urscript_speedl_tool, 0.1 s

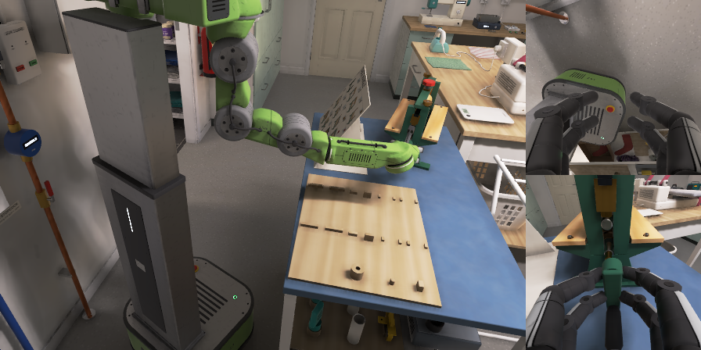R 519 621 1082, 46 37 81, 87 0 -50, 17, tips 18 -17 145, 18 16 145, -18 14 146, -18 -16 146. L -495 1021 1290, 12 98 -17, 44 10 89, 40, tips 18 28 147, 18 -27 147, -18 -27 147, -18 27 147. Base. Camera 1574, 2 56 83, 100 -3 0

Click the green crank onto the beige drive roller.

speedl(in_tool([-0.008, -0.011, 0.040, 0.11, -0.03, -0.04]), a=5) # right
rq_move(250) # right
set_thumb([0.000, 0.000, 0.000]) # right
set_index([0.000, 0.000, 0.000]) # right
set_middle([0.000, 0.000, 0.000]) # right
set_ring([0.000, 0.000, 0.000]) # right
speedl(in_tool([0.000, 0.000, 0.000, 0.00, 0.00, 0.00]), a=5) # left
rq_move(174) # left
set_thumb([0.000, 0.000, 0.000]) # left
set_index([0.000, 0.000, 0.000]) # left
set_middle([0.000, 0.000, 0.000]) # left
set_ring([0.000, 0.000, 0.000]) # left
set_base([0.000, 0.000, 0.00])
